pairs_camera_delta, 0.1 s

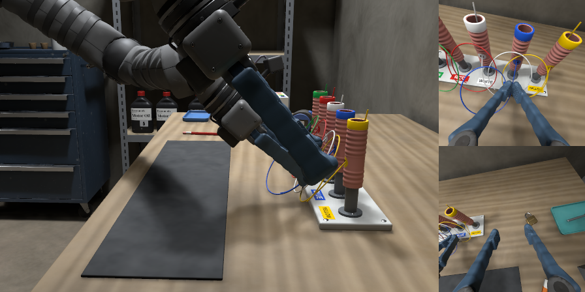R 90 7 432, 64 75 17, -4 26 -97, 60. L 137 45 686, 74 66 15, -5 27 -96, 0. Camera 270, 0 -97 -26

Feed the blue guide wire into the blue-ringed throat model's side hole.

R: position x=+0 y=+0 z=+0 grip=+1 | L: position x=+13 y=-13 z=-4
